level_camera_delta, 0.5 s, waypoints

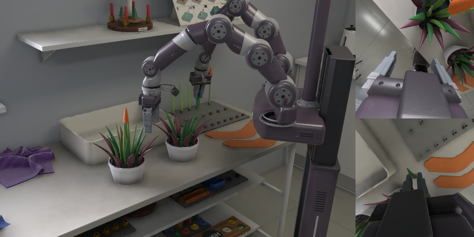R 117 694 1955, -6 97 23, 95 -1 30, 16. L -84 638 1459, 0 100 0, 20 0 98, 94. Base. Camera 922, 1 39 92, 100 -2 0

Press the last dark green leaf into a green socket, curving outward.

R437490371499515500484 L500500500 B500500500
